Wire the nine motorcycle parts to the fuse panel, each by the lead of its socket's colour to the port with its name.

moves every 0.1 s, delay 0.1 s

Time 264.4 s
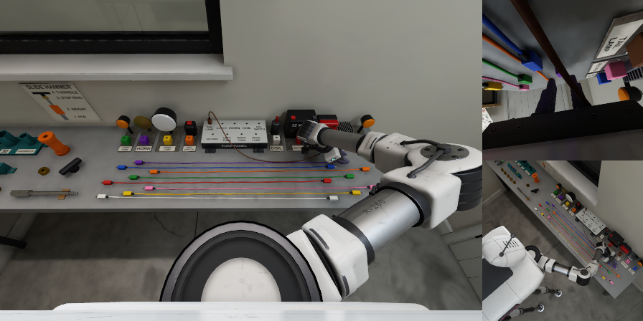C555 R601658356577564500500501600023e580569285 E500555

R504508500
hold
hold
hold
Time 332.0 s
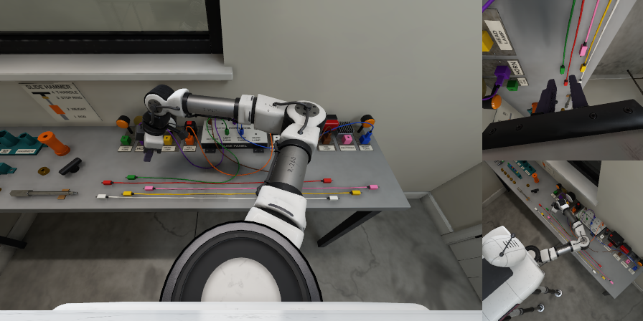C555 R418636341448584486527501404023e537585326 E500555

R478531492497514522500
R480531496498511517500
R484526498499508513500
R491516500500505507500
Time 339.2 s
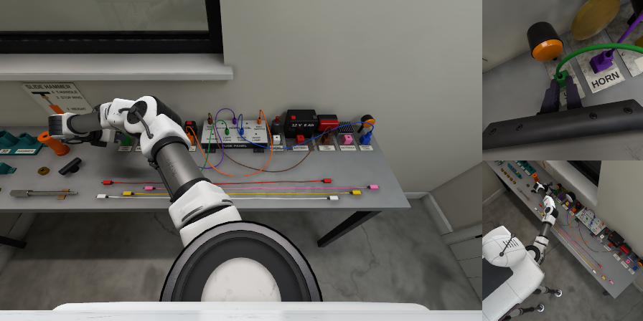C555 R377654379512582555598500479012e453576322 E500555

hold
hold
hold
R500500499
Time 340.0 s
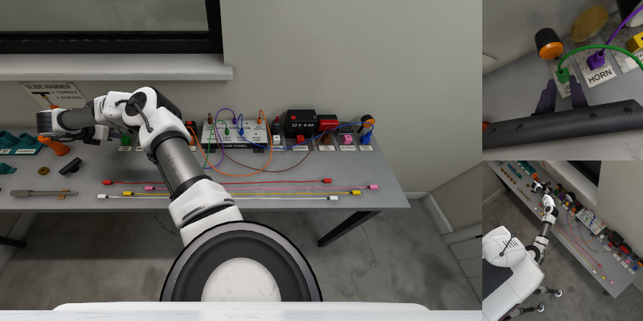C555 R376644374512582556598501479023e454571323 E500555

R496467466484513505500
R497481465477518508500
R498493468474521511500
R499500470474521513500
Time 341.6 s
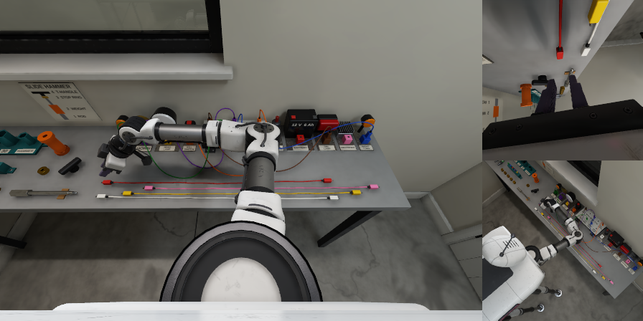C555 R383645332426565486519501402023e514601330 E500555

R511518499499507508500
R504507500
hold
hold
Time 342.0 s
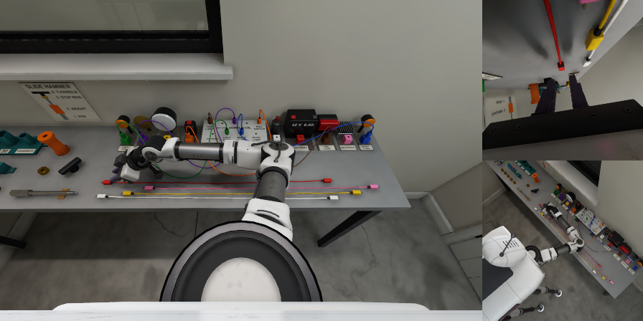C555 R386651332418557492510500401023e524612323 E500555

hold
hold
R489504499500503500500
R478508498500506500500
R475512498500506500500
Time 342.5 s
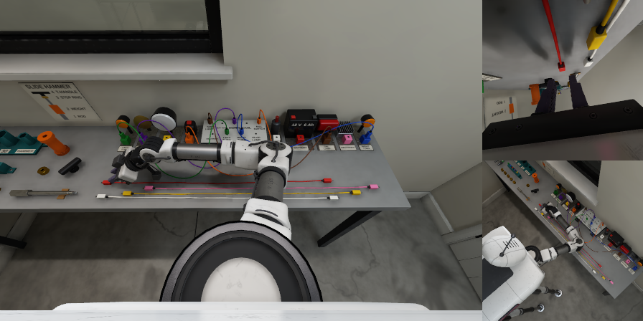C555 R383652332418557494508500400023e523613324 E500555

R479513499500505500500
R485513499
R491512499500501500476
R496508500
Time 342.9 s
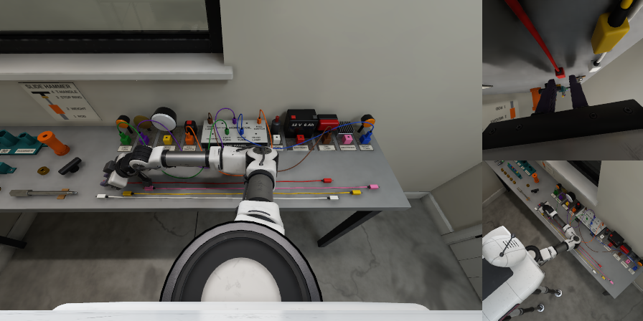C555 R375658331418557498502500400023e514617323 E500555

hold
hold
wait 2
R501497501500500499500
R505485504500498495500
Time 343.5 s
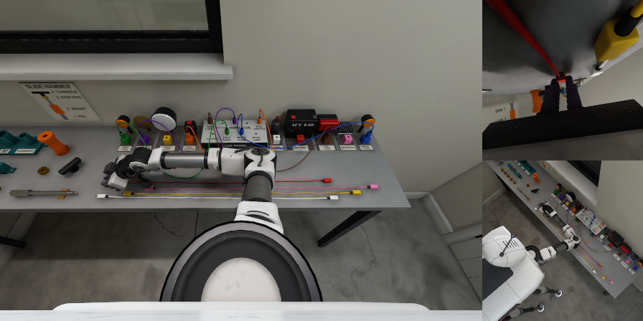C555 R375659331418557498502500400012e513619323 E500555

R510471507500496491500
R515458510501494486500
R519452512502493483500
R530454519502490479500
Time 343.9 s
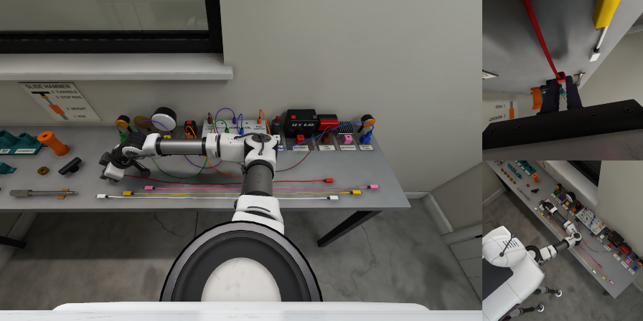C555 R379648334426567495507500400012e513606329 E500555

R541461526503488475500
R551473532504486474500
R558485536506486475500
R561493539507486476500
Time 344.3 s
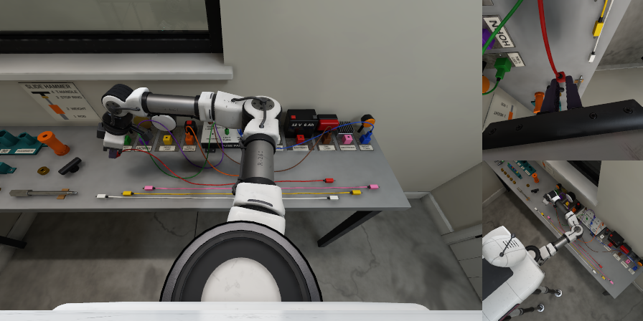C555 R395632344454588489524500403012e511582334 E500555

R563496540509486475500
R563498540510486476500
R564499540511486476500
R564499541512486477500
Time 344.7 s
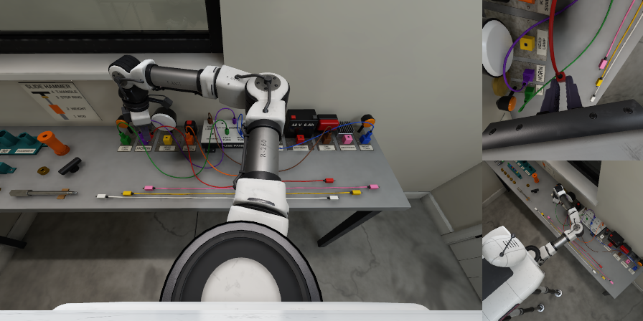C555 R421630361488599495544501410012e514568333 E500555

R564498541514485478500
R565498540515486479500e517483494
R563497537516486480500
R558498534515487482500
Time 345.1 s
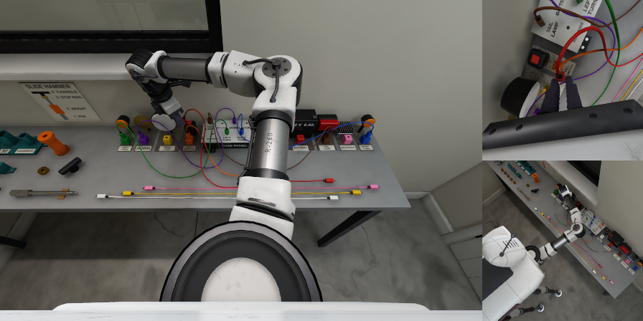C555 R447629378518597515562500422012e519559331 E500555

R551498531514488485500
R542498528512491488500
R532498523510493491500
R518499514506496495500
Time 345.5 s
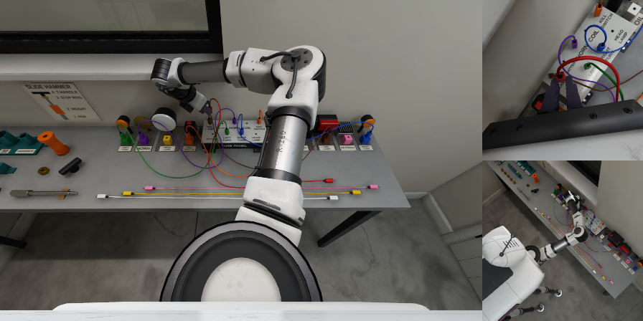C555 R469628391534586539575500433012e527554328 E500555

hold
hold
hold
hold
R505508498
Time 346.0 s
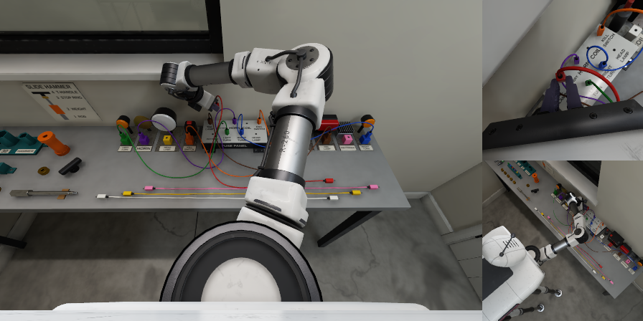C555 R474628395537582544577500436012e529553327 E500555

R509517498
R510523502
R507524507
R503524512
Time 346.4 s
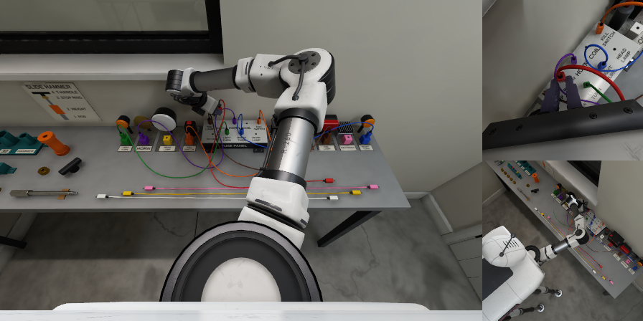C555 R477634395537582544577500436012e530555327 E500555

R500524512
R499521508
R500519502
R500511500
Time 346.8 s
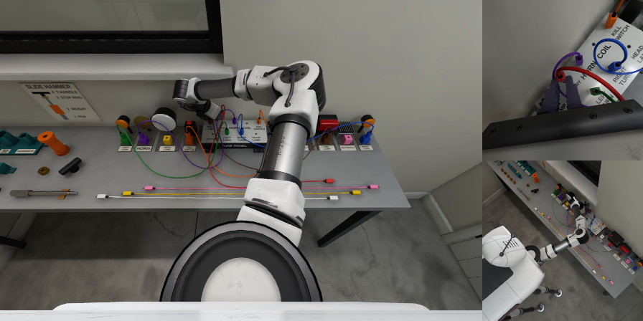C555 R477644399537582544577500436012e528562329 E500555

hold
hold
hold
hold
R499505500
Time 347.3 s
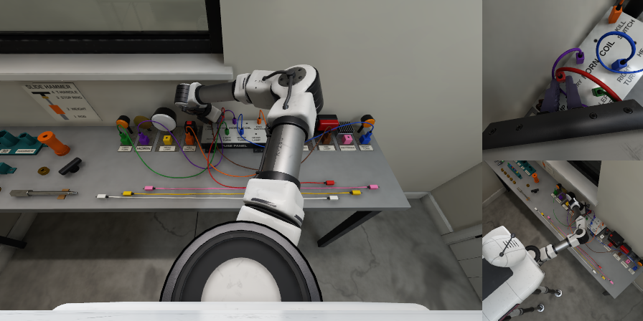C555 R477647399536582544577500436012e528563329 E500555

R498509499
R498511499
R499509500
R500506500
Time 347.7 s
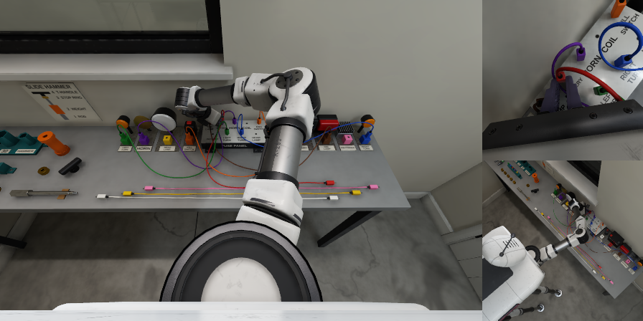C555 R477650399537582544577500436012e527565330 E500555

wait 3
R499503499
R500503499
R502503499
R502503501
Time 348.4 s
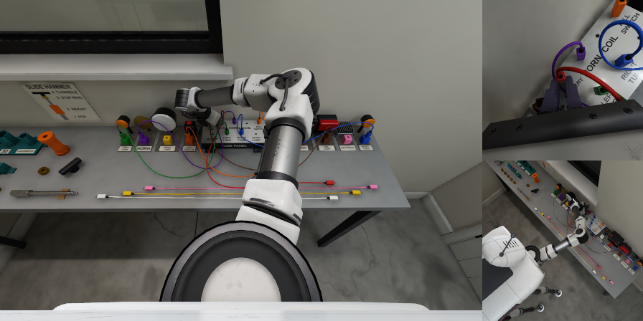C555 R477650399537581545577500436012e527565330 E500555

R501503502
R500504502499500500500
R499504501
R499504500
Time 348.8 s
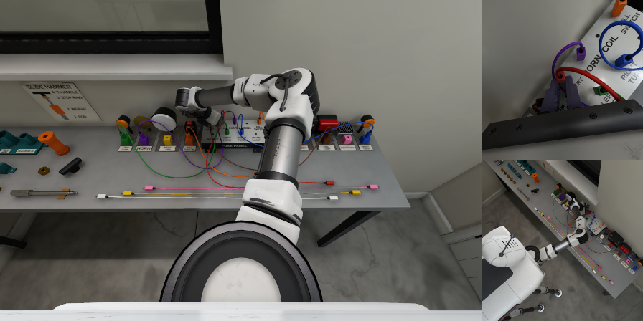C555 R477650399537582544577500436012e527565330 E500555

R499505499
R500505500
R501506500
hold
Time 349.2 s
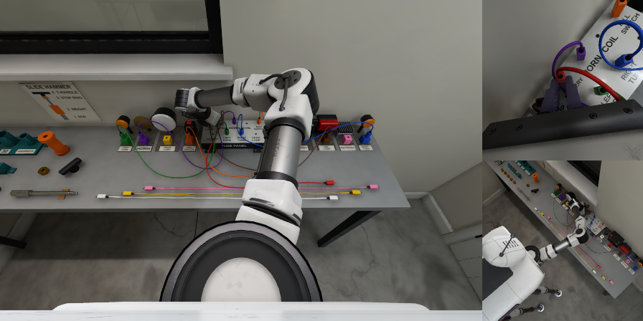C555 R477650399537581545577500436012e527565330 E500555

hold
R500511501
R500515501
R501516501
hold
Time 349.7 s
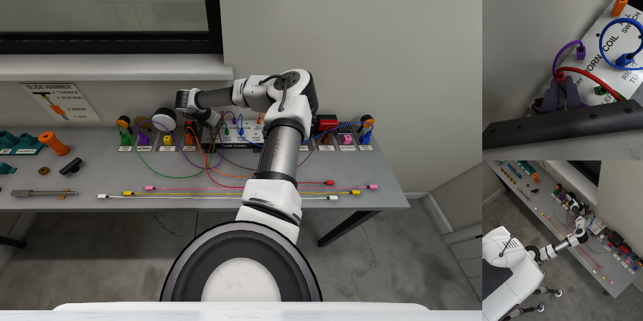C555 R477651399537581545577500436012e526566331 E500555

R501508501
R500504500
R500501500
R500498500
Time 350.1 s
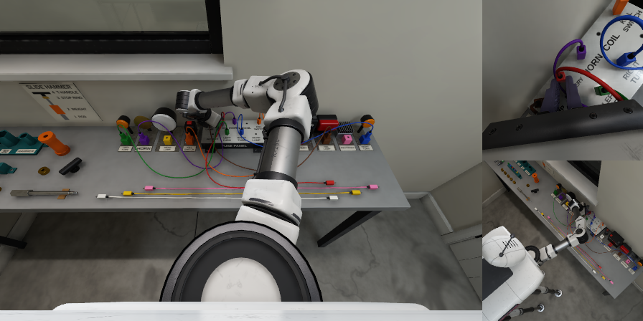C555 R477652399537581545577500436012e526566330 E500555

hold
hold
R500498500500500500511
hold
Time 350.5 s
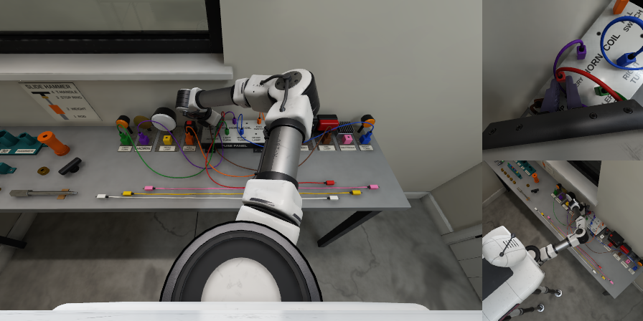C555 R477651399536582544577500436012e527566330 E500555

hold
hold
R500500500
R496489495
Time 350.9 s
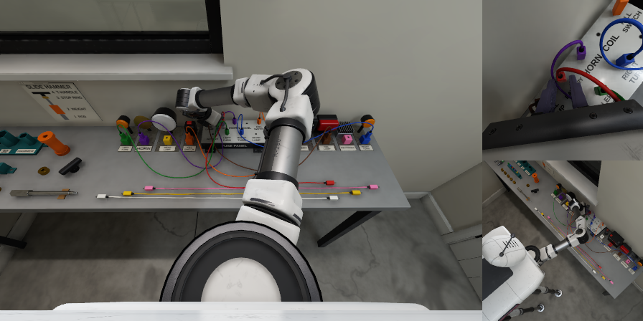C555 R477651399536582544577500436023e527565330 E500555

R491473489
R486461482499501501500e502479496
R483457477498502502500e502478495
R478465466492506508500
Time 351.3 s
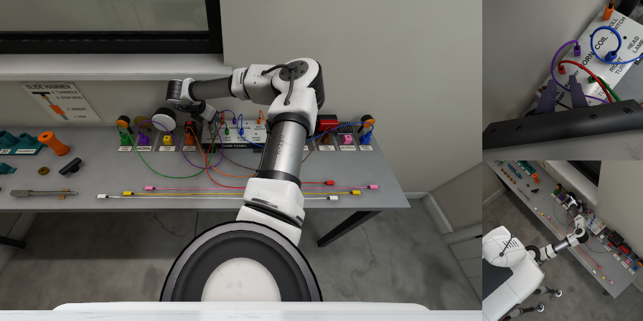C555 R473639393536583543577500436023e528560329 E500555

R473478454485511514500
R472491448480515519500
R472501447480516522500
R473505447481516524500
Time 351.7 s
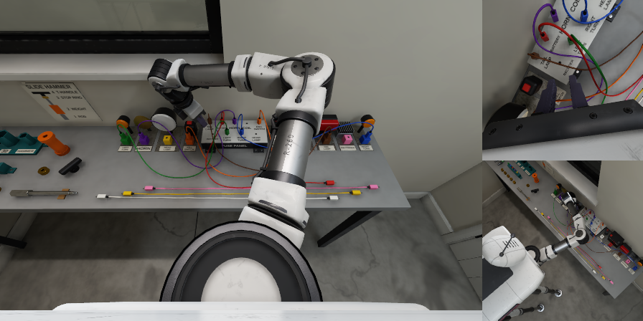C555 R462630374521596519565501424023e530556327 E500555

R473505447482516526500
R474505448484516527500
R474505448485516527500
R473506449487516528500
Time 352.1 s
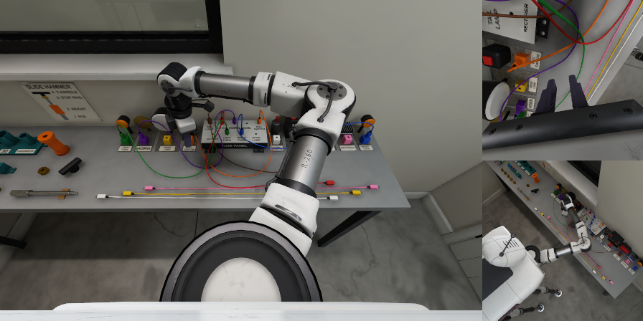C555 R451632352486599494545501411023e542567324 E500555

R473508451488516529500
R472513455490517530500
R471519460492517530500e528567463
R471526471495515527500
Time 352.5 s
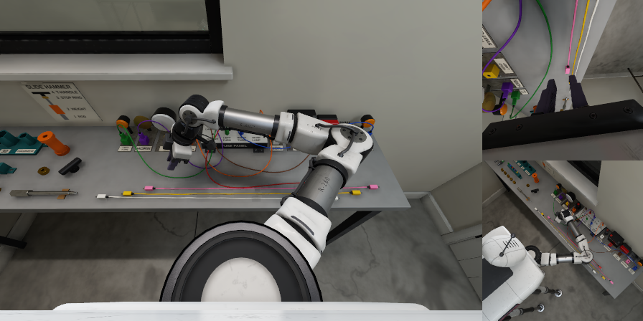C555 R439636332445583488522501402023e557587313 E500555

R473532484497514523500
R477533493498511518500
R482529497499508514500
R489519499500505508500
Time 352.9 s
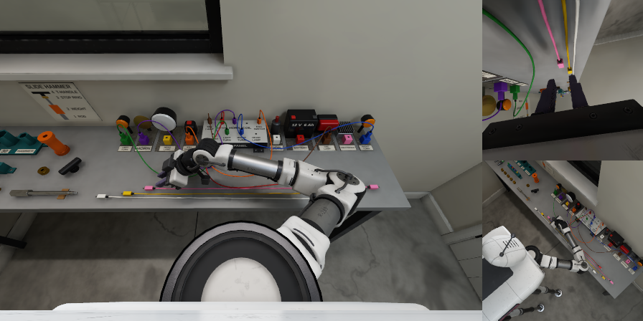C555 R428648325421561497503500400023e561613299 E500555

hold
hold
hold
R488503500
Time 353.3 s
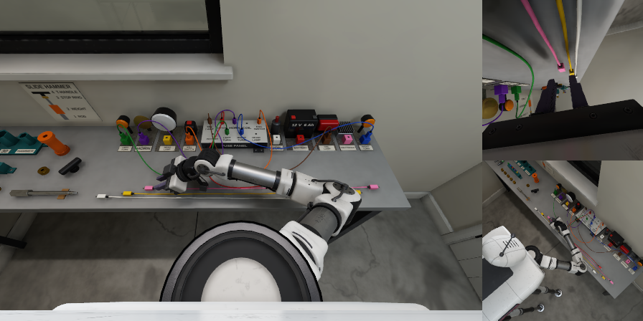C555 R426651325418557500500500400023e560619295 E500555

R477507501
R474511501
R479513501
R486513500
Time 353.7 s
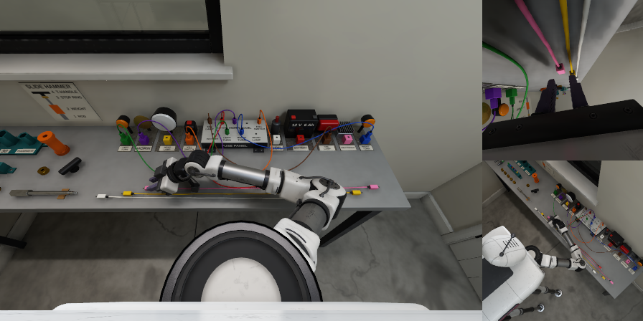C555 R418655325418557500501500400023e554622299 E500555

R492512500500500500476
R496508500
hold
hold
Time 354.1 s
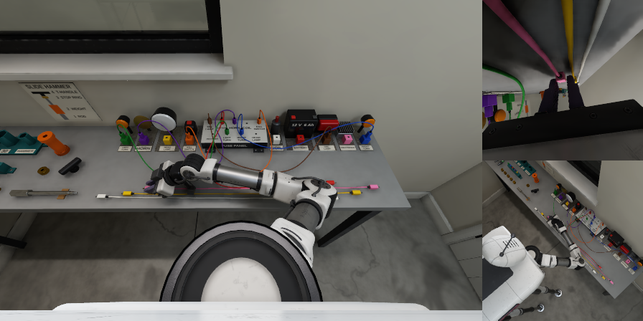C555 R414659325418557500501500400013e550625301 E500555

R501498501
R503486504500498496500
R507472509500496491500
R511461513500495486500
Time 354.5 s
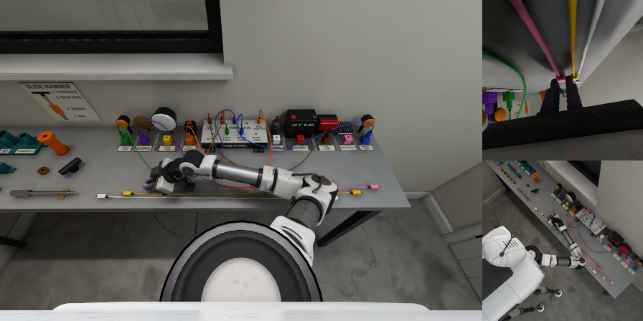C555 R415655327421561498502500400012e550623302 E500555

R514456516501494483500e492449535
R519458521502491479500
R524463527503488475500
R527472531504487473500
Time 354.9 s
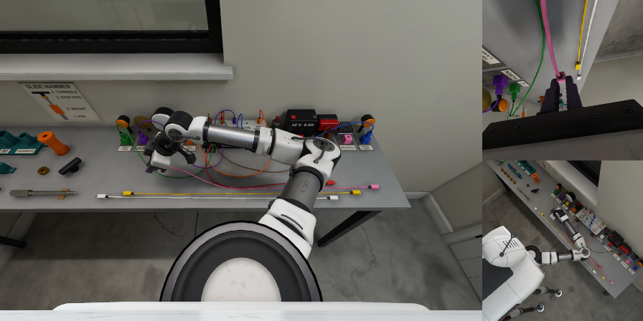C555 R423638335441580492514500401012e547601317 E500555

R529481532506487473500
R531489533508486474500
R531493534509486474500
R532496534510486474500
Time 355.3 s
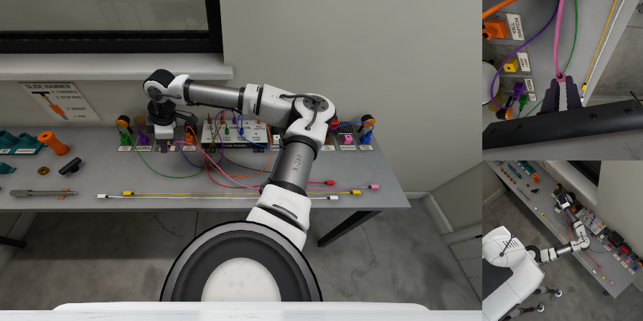C555 R435630348478597493534501406012e537577327 E500555

R532497534511486475500
R533498535513486476500
R533498535514486476500
R533497535516486477500
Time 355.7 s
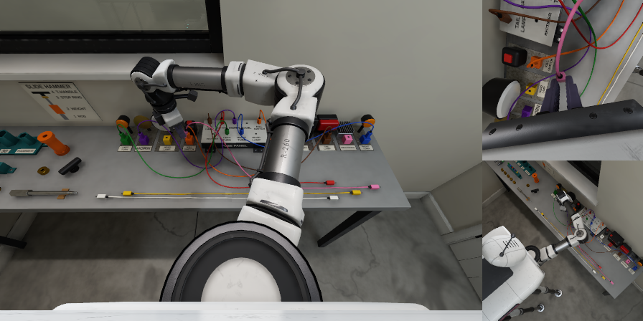C555 R449629363514599509553500415012e528563329 E500555

R532497534517486478500
R530497531516487481500
R524497525513489485500
R514499515508494491500
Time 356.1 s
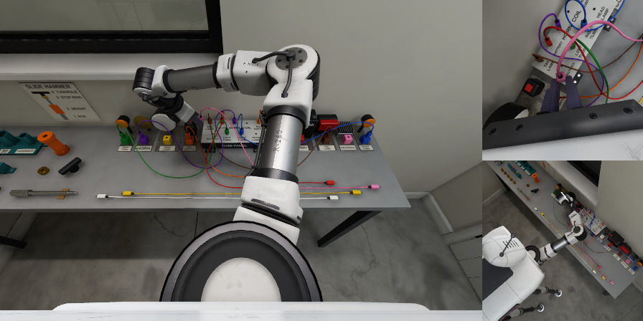C555 R462628377537586535569500427012e524554329 E500555

hold
R500500500
hold
hold
hold
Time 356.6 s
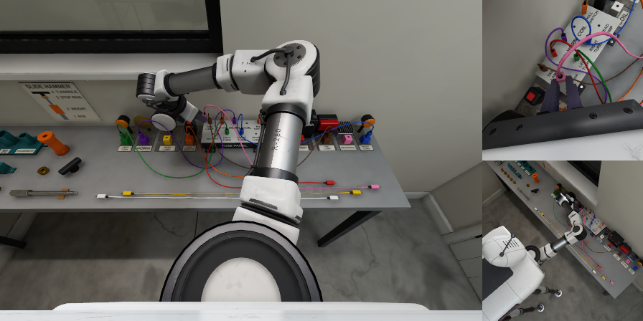C555 R464627379540582541571500430012e523552328 E500555

hold
hold
hold
R500502501
R497510504
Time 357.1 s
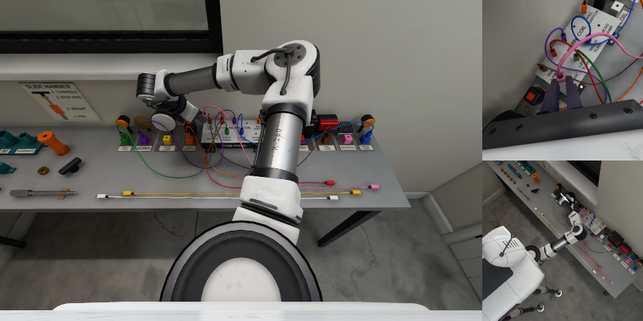C555 R464627379540582541571500430012e523552328 E500555

R495519506
R496525505
R498526503
R504526503
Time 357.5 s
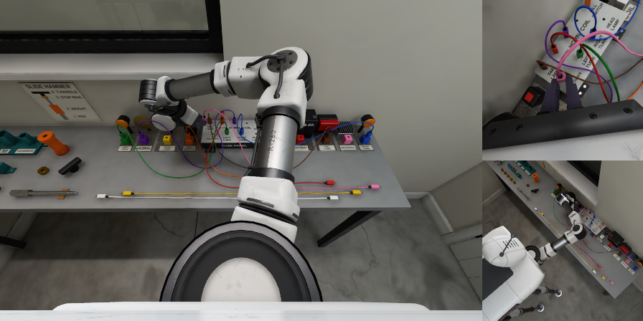C555 R463634381541582540571500430012e521556330 E500555

R509524505
R513519505e509513500
R513513504
R509508501
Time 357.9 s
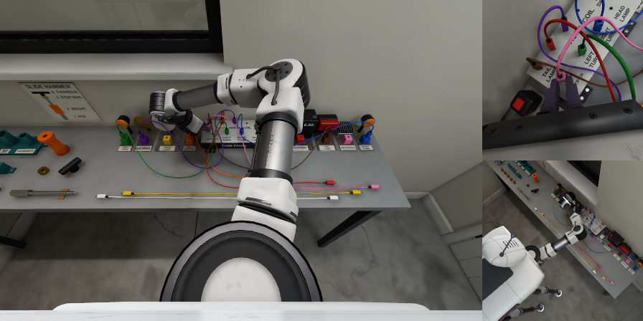C555 R466644383540582540571500430012e522562331 E500555

R503503500
hold
hold
R499503500
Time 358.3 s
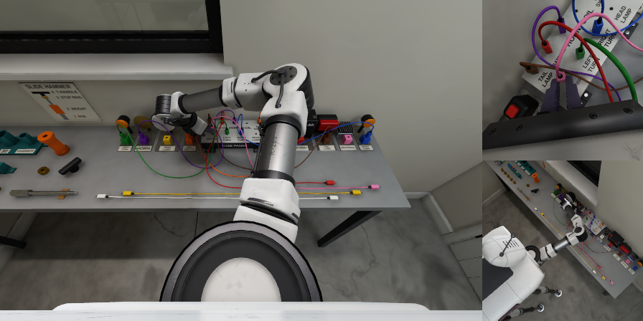C555 R468646383540582541571500430012e524563331 E500555

R499507500
R499510500
R500509500
R500506500
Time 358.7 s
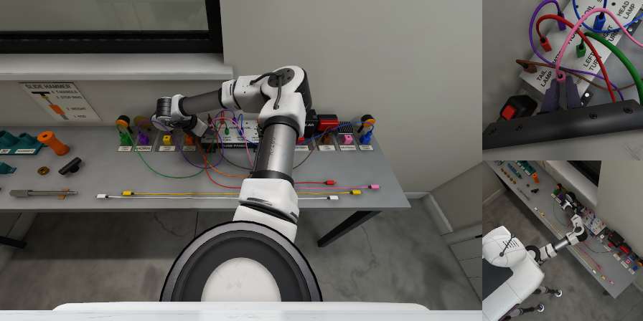C555 R468649383540582541571500429012e523565331 E500555

hold
hold
hold
R501508501
R501512501
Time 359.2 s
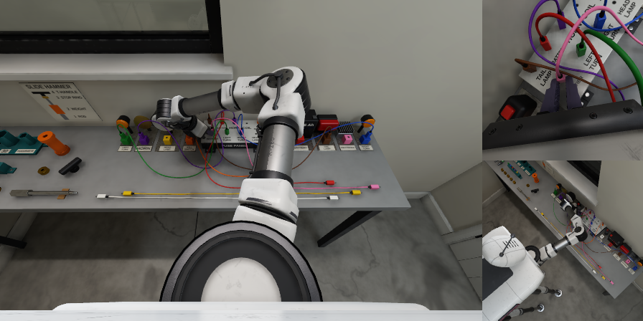C555 R468650383540582541571500430012e523565331 E500555

R501513501
R501512502
R501506501
R501502501
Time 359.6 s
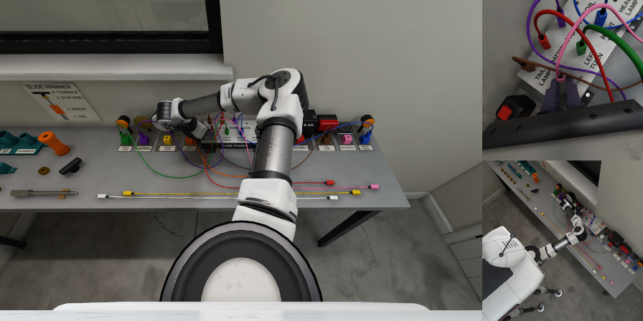C555 R468651384541581541571500429012e522566332 E500555

R501500501
R500498500
hold
hold
